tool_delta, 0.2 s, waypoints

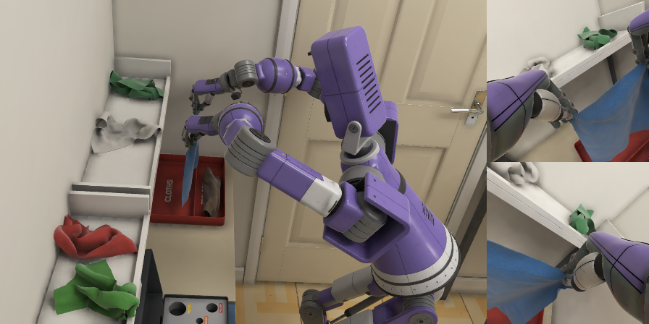R -60 1001 1634, -23 97 12, -95 -25 18, 0, tips 13 45 123, 21 50 126, 2 49 127, -13 46 122. L -56 992 1439, -19 95 26, 94 25 -23, 0, tips 14 -50 123, 24 -52 126, 4 -51 126, -13 -47 122. Base. Camera 1305, 6 59 80, 100 -9 0

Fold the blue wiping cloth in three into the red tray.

R499504501496498500500t507532482i497478489m504488493 L501496499505499501500t504473487i495518492m501510494r500500500 B500500500
